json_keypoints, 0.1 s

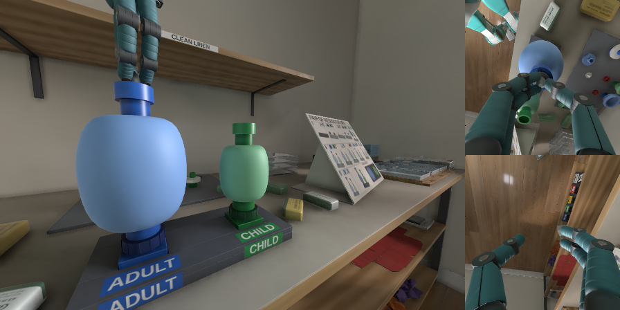R 431 -336 127, 0 0 -100, 55 84 0, 56, tips 0 -37 146, 12 36 147, -12 36 147. L 353 205 268, 1 -1 -100, 51 86 0, 3, tips 0 11 145, 12 -10 147, -12 -9 146. Base. Camera 181 24 184, 96 26 -11, 26 -97 0
{"right": {"points": [431.1, -336.7, 247.2, 410.5, -368.4, 127.1, 452.1, -304.6, 127.3], "thumb": [0.0, -37.2, 145.7], "index": [11.5, 36.1, 146.6], "middle": [-11.5, 36.1, 146.7]}, "left": {"points": [352.8, 206.0, 388.3, 359.4, 215.1, 268.3, 347.6, 195.2, 268.4], "thumb": [0.0, 10.8, 145.3], "index": [11.5, -10.1, 146.6], "middle": [-11.5, -8.7, 146.4]}, "base": [0.0, 0.0, 0.000]}

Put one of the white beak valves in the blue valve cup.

{"right": {"points": [431.1, -336.7, 247.2, 410.4, -368.5, 127.1, 452.2, -304.5, 127.3], "thumb": [0.0, -37.2, 145.8], "index": [11.5, 36.4, 146.9], "middle": [-11.5, 36.2, 147.0]}, "left": {"points": [352.7, 205.9, 388.4, 358.5, 213.7, 268.4, 348.3, 196.4, 268.4], "thumb": [0.0, 9.8, 144.8], "index": [11.5, -8.1, 146.1], "middle": [-11.5, -7.2, 145.9]}, "base": [0.0, -0.1, 0.000]}
